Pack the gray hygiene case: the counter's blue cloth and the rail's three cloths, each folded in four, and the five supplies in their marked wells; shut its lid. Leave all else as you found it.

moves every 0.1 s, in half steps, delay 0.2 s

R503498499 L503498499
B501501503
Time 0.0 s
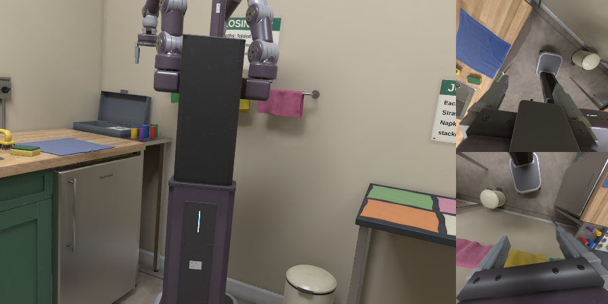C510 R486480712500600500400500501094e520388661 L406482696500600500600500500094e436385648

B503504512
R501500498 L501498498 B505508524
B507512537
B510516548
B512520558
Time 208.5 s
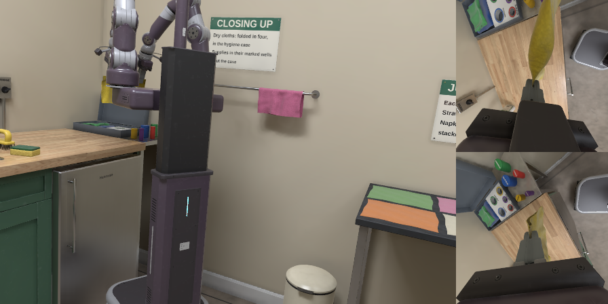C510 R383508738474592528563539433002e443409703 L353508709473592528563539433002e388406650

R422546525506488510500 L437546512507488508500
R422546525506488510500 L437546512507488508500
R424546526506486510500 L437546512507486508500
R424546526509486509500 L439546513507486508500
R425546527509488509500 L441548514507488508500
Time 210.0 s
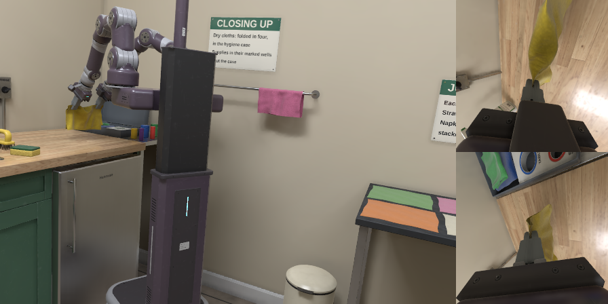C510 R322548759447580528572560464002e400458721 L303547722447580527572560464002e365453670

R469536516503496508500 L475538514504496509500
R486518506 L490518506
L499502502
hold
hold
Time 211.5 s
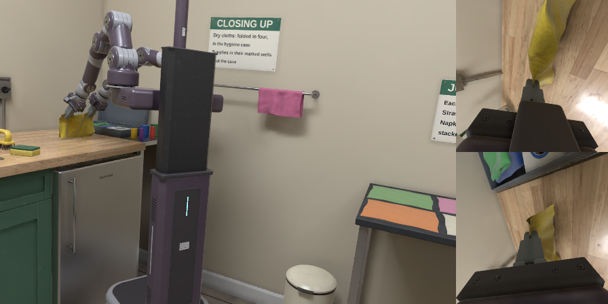C510 R312558764442577527570564468002e397472724 L295557726441577526570564469002e362464673

R514522494 L514524494
R521528490 L521528490e505522498
R527524487 L530524486e509514496
R538516484 L539514482
R546506481 L545504478500500500500
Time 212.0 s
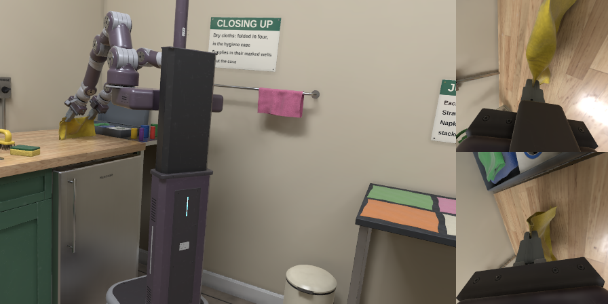C510 R315563763442577527570564468002e397473724 L298563725441577526570564468002e364469672

R552500478 L550502477
R554500474 L555502477
R553504476 L553504476
R550506477 L550506477
R550512478500498500500 L548510478500500500500
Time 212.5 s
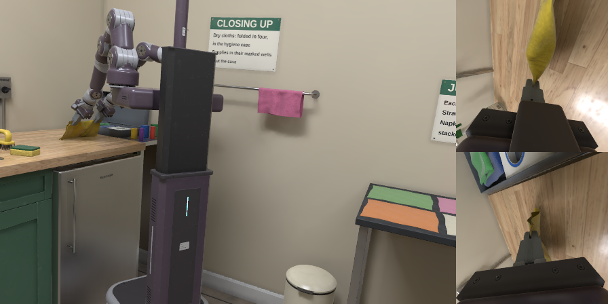C510 R326565758441577527569564468002e398465724 L308564720441576527570565469002e369467669

R547514479502498501500 L548514478
R546518481501500503500 L545516478501500503500
R544522480 L545520478
R543524482501500503500 L542524479501500503500
R541526481 L541526481
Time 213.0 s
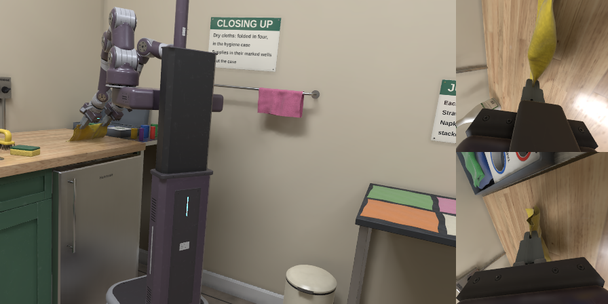C510 R339569752440576527569565469002e400462723 L322568714440576527569566469002e374463671

R541530483501500503500 L539528482501500503500
R538530484503500504500 L538530479501500503500
R538532484 L537532481503500504500
R536532483501500503500 L539532482e512528524
R538534484501500503500 L536532483501500503500e512528529
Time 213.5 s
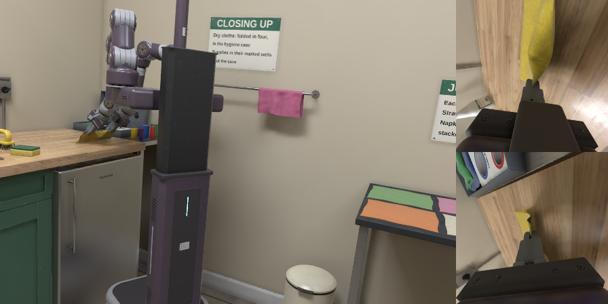C510 R349576747439574528567567470002e399467723 L332576709439574528567567469002e377468675

R534530486503500504500 L532528485501500503500e512528529
R529524488 L527524487501500503500e511524522
R519516490501500503500 L519516490
R510508494
L504500497
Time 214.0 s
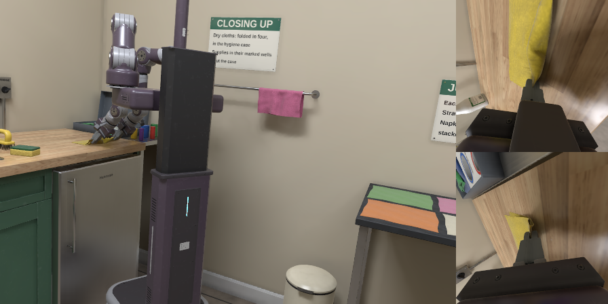C510 R357584744437572529566569470002e398474723 L340584706437572529566569470002e380474680

hold
hold
hold
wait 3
R504494497500500500510 L504496497499500502510
R504490497500500500521 L506492497499500502521e502496505
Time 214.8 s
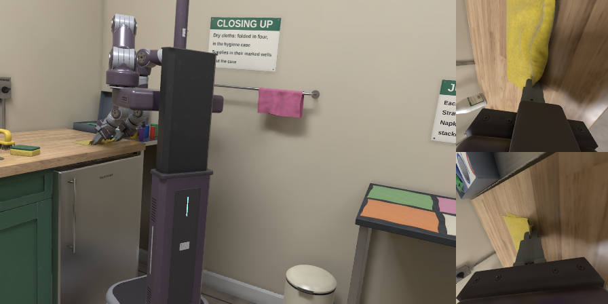C510 R357585743437572529565569470002e398474724 L340584706437572529566569470002e380474680

R504490497 L506492497500500500500e499492511
R506494497e501498498 L510496494e499496511
R505494498e505496498
hold
hold
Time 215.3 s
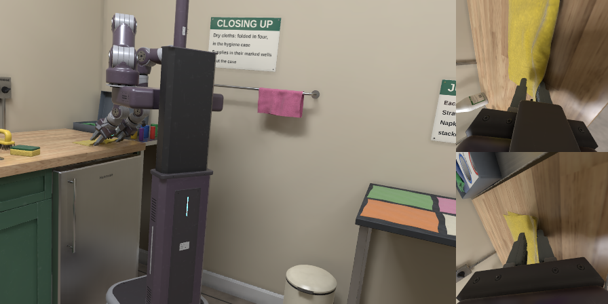C510 R358583743437572529565569470023e399472723 L341583705437572529566569470023e381473682

hold
R512498495500500500503e501500498 L512498495e504496509
R526496489499500497504 L524494488499500497504
R535488484498500495500 L533488484498500495500
R536482483497500494500 L536482483497500494500
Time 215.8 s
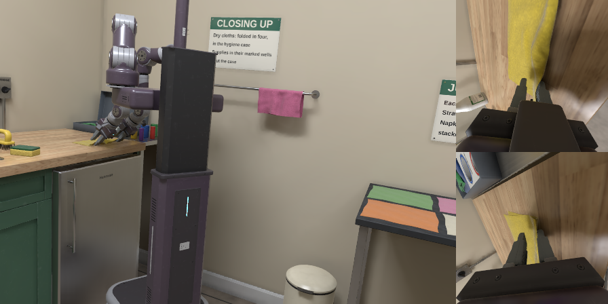C510 R359583742437572529566569470027e399471723 L342582705437572528566569470023e382471683

R530470486496500491500 L530470486496500491500
R521460490493500487500 L521460490493500487500
R512454495494500486500 L512454495494500486500
R506454497493500483505 L506454497492500485504
R498456499493500483500 L500458500492500485500
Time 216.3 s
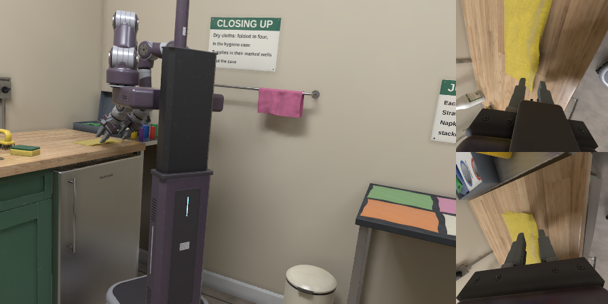C510 R367576739443578525571562467027e402460722 L350576701443578526571562468027e384460680

R492460503492500485506 L494462503493500483508
R483464507492500485500 L483464507493500483500
R474464511493500483503 L476464512492500485503
R468466515493500483500 L467468516492500485500
R462470516492500485500 L463472519492500485500
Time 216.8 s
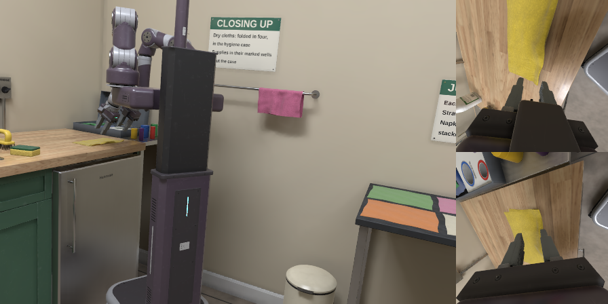C510 R364566740455587520579549464038e405447720 L347565702456587521579549464039e378446676

R465476516493500487500 L467478516493500487500
R473482513496500491500 L473484513496500491500
R487490507498500495500 L486490506
R497496501501500498503
hold
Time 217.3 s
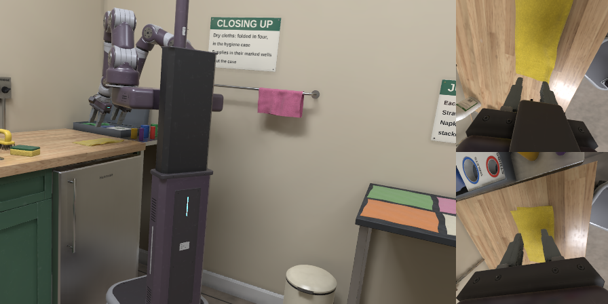C510 R356560744466593515584538461038e406445720 L339560706466593516584537461038e370440678

L503498499
hold
R501498498500500500500
hold
hold
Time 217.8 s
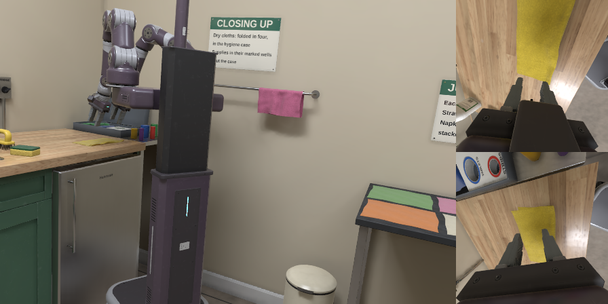C510 R355560744466593515585537462041e406445720 L339560706466593516584538461038e370440678

hold
hold
hold
R504500497
hold
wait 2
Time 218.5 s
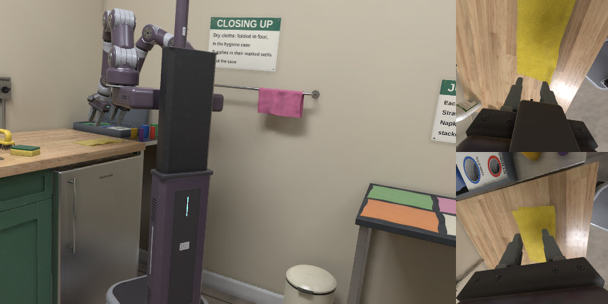C510 R356560744466593515585537462041e406445720 L338560706466593516584538461038e370440678

R514492498498502499500 L504498502502492496503
R530486498497504496500 L503500508504484493507
R548478498496504495500 L504502513503476490500
R562472498494504495503 L505502516504470488503
R571468498492506494500 L504504518506466488500
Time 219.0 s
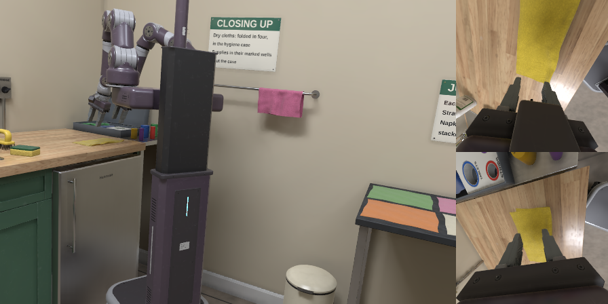C510 R361558744468594515584535459041e408441720 L339560708468594514589534471045e369440681

R575466499492506494500 L503504520506466488504
R577464499492506494500 L504504518506466488500
R577462499490504493500 L504504518505466487503
R580462499489506492500e586478486 L504506518505468487500
R579460500489506492503e584474485 L501506519506468489503
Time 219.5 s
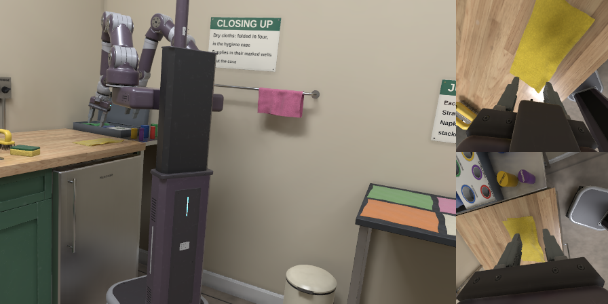C510 R380549743475596513584529453044e417429722 L339562713476597510597524501055e365440688

R587462498487508491500 L503508515503468490500
R587452498486508493500 L501502519503468490503
R592448501487508495500 L499510520502468492500
R597450501492510494500e594470470 L498510521502468492503e494510511
R598452499494510490500 L501508521502468492500e494516512
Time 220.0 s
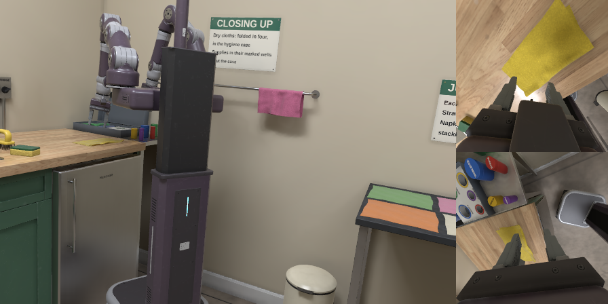C510 R401538744481598509581520446047e435418719 L339564718483598506594514530061e361442693

R600450498494510490503 L502510517502468492503
R598448499494512490500 L500510518502468492500
R595452500496512491500 L501512516501468489500
R595454500496510491500 L501510516503470490500
R598456499496510491500 L502512514502470492503
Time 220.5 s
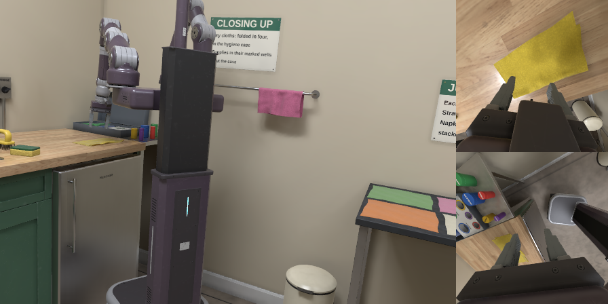C510 R425525744488599505577513437050e456410710 L339567723490599503583506556067e359447696

R598458497496510491500 L500512513501470494500
R597460496496510491500 L501512512500472496500
R597462496497508492503 L501510512500472496500
R598462497497508492500 L501512512500472496500
R599464495497508492500 L498512512499472497500
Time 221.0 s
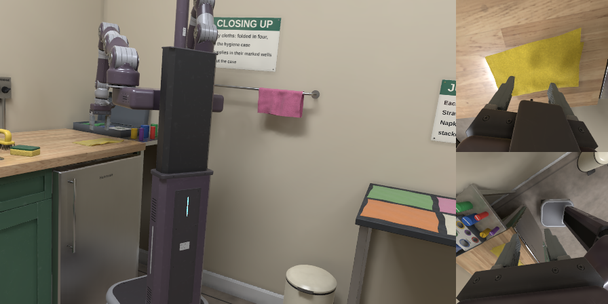C510 R450514743493600502572506431053e468405697 L340571727496600502566502575070e358452698

R599464495497510492500 L499514511499474497500
R598466497497510492500 L501516507500474496500
R599466500497510492500 L501520503500474496500
R600466502497508494500 L499526502499480497500
R597468505498508495500 L500532500500488500500
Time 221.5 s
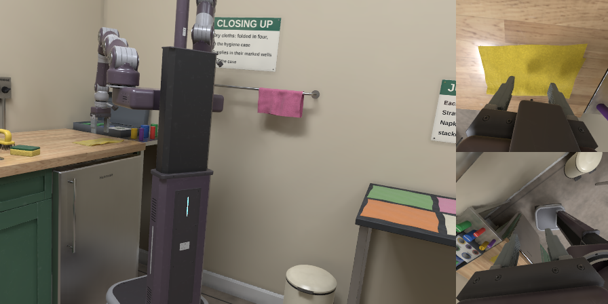C510 R475506743498600501566502425053e470404689 L339575729499600500545500589070e357457700

R580476506500508496500 L501532498500496500500
R560482506499506497500 L502526496
R533490501499504497500 L502514496
hold
hold
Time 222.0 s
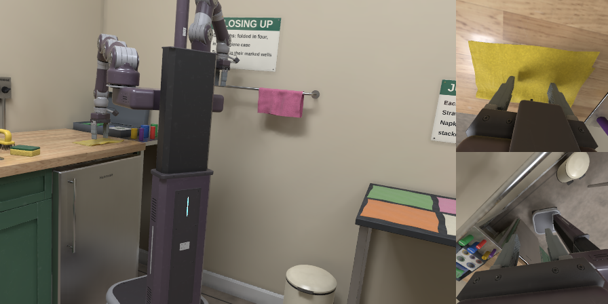C510 R492500744499600500561500421053e470404692 L340583729500600499541501591070e356464701

L499498497
hold
R501498498
L499498497
hold
R499498497 L499498497
hold
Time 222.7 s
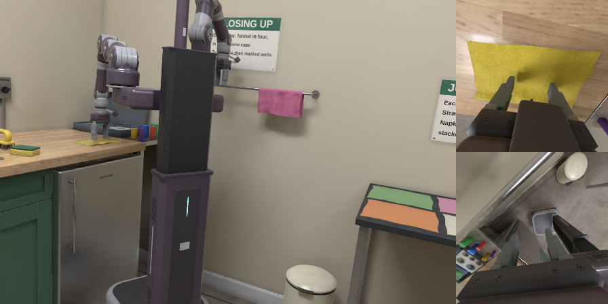C510 R492500744500600500561500421053e470404691 L339583729500600500541500591070e356464701

hold
R501498498
L499500497
L499506497
L498512499
L498516499
L497518496
L497514496
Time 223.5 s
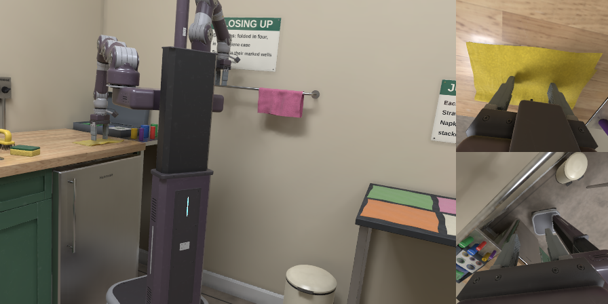C510 R492500745500600500561500421053e470404691 L339584730500600500541500591070e355466702

L499508497
hold
hold
hold
L501504498500500500494
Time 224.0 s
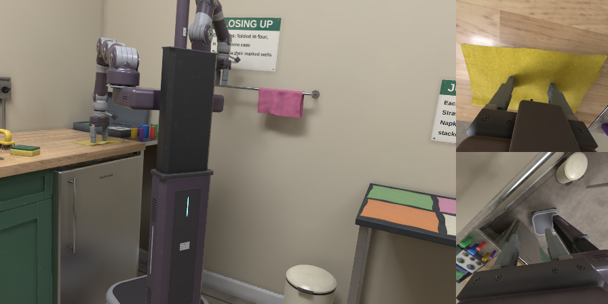C510 R493500744500600500561500421053e470404692 L338586729500600500541500591070e355468702

hold
hold
hold
L502504496500500500492
hold
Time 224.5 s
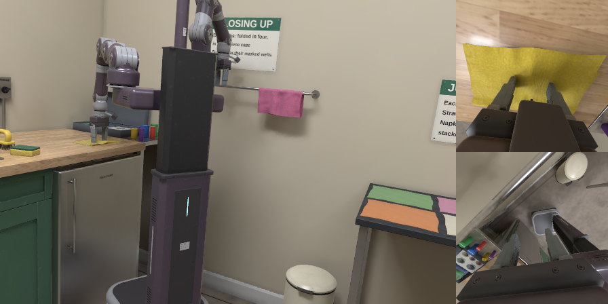C510 R492500745500600500561500421053e470404691 L338586730500600500541500591065e355468702

hold
hold
L500504496498500499493
hold
hold
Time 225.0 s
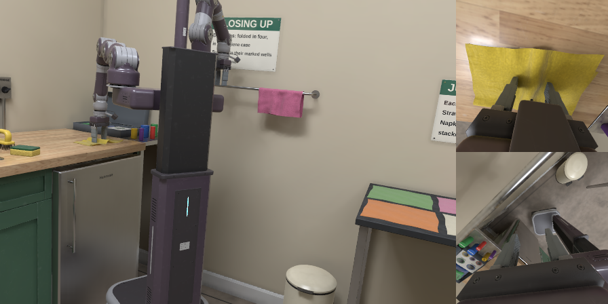C510 R492500745500600500561500421053e470404691 L338586730500600500541500591050e355468702

L502504496500500500500
L502504496500500500493
hold
L500504496500500500492
hold
hold
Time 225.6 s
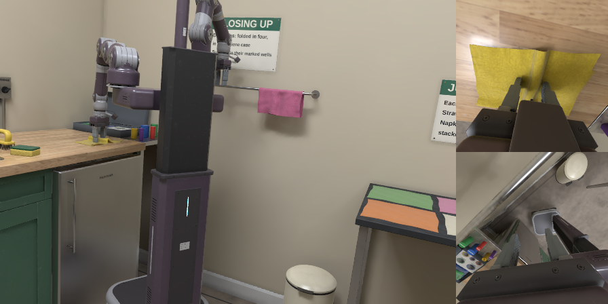C510 R492500745500600500561500421053e470404691 L338586730500600500541500591035e355468702

L502504496498500499493
hold
hold
hold
L502504496500500500493
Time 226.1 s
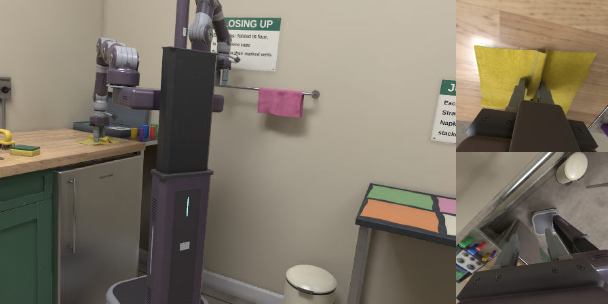C510 R492500745500600500561500421053e470404691 L338586730500600500540500591028e355468702

hold
hold
hold
L502504496500500500492
hold
hold
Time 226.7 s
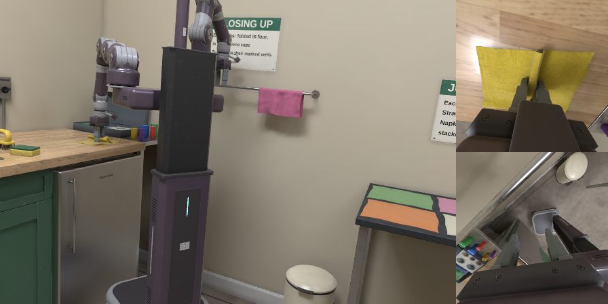C510 R492500745500600500561500421053e470404691 L338586730500600500540500591014e355468702

hold
L502504496500500500494
hold
hold
hold
L500504496498500499495
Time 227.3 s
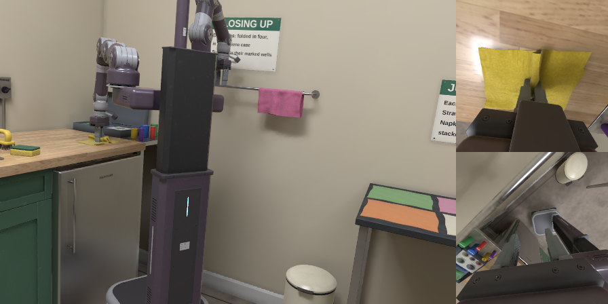C510 R492500745500600500561500421053e470404691 L338586730499600501540500591010e355468702

hold
hold
hold
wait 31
L502488496
L502468496
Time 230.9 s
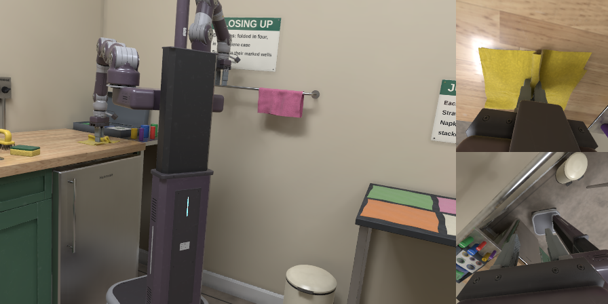C510 R493500745500600500561500421053e470404691 L338586730500600500540500591009e355468702

L499444497
L498428499
L498426499500504500500
L496430503500512500500
L489434508501522503500
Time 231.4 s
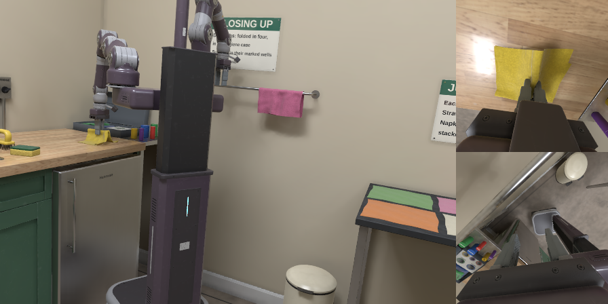C510 R492500745500600500561500421053e470404691 L338573730499600500541500591009e357456699

L483438516502530505500
L478444520501534507500
L476450524501534507500
L478458525500534509500
L481466524502534510500
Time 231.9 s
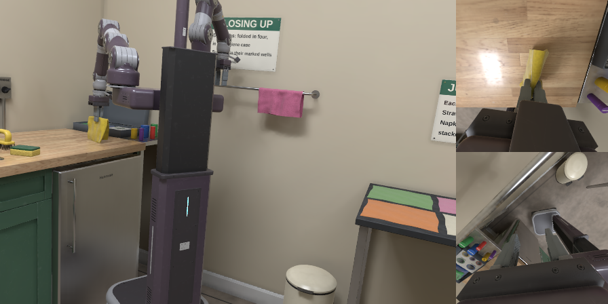C510 R492500745500600500561500421053e470404691 L334558734495600502563502577009e359446695

L482472522501534512500
L482476522499534511500
L481478524499532511500
L483480525499532511500
L484480526500534513500
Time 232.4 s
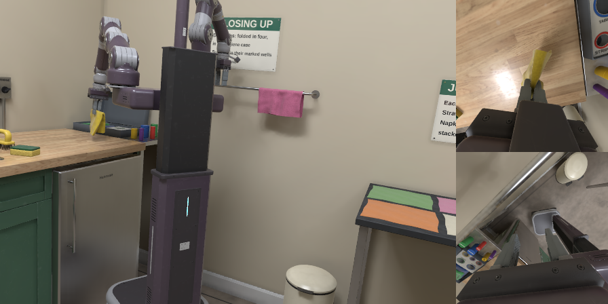C510 R492500745500600500561500421053e470404691 L329550741487599504583509555009e360445695

L484482526500534513500
L484482526501534512500
L484484526499532511500
L484486526499532511500
L484488526500532513500
